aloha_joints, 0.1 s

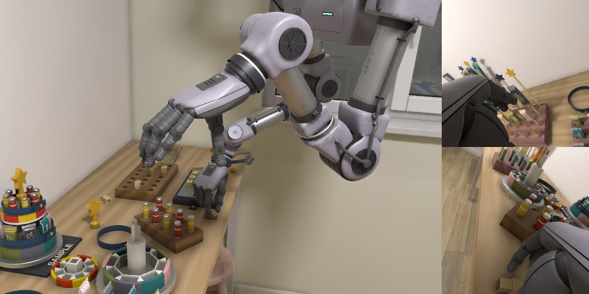R joints -34 4 103 38 -41 -48, 214 -215 27, -3 9 -100, 86 51 2, 17, tips 15 24 125, 22 67 125, 5 43 74, -11 40 66, -27 37 59. L joints 3 -5 138 -3 -94 -3, 439 260 394, 17 0 -99, -99 0 -17, 96, tips 15 12 123, 26 -105 124, 5 -106 125, -16 -106 122, -40 -102 103. Torso joints 749. Base. Camera 604 833 620, -34 -88 -33, -94 35 5
[0.052, -0.079, 2.409, -0.058, -1.643, -0.057, 1.00, 0.015, 0.012, 0.123, 0.026, -0.105, 0.124, 0.005, -0.106, 0.125, -0.016, -0.106, 0.122, -0.040, -0.102, 0.103, -0.597, 0.074, 1.796, 0.656, -0.717, -0.840, 0.17, 0.015, 0.024, 0.125, 0.022, 0.067, 0.125, 0.005, 0.043, 0.074, -0.011, 0.040, 0.066, -0.027, 0.037, 0.059, 0.749, 0.000, 0.000, 0.000]

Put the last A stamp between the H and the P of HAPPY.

[0.054, -0.078, 2.408, -0.058, -1.643, -0.056, 1.00, 0.015, 0.012, 0.123, 0.026, -0.105, 0.124, 0.005, -0.106, 0.125, -0.016, -0.106, 0.122, -0.040, -0.102, 0.103, -0.480, 0.192, 1.760, 0.827, -0.977, -0.737, 0.15, 0.015, 0.026, 0.124, 0.023, 0.068, 0.125, 0.005, 0.044, 0.074, -0.011, 0.040, 0.066, -0.027, 0.037, 0.059, 0.749, 0.000, 0.000, 0.000]
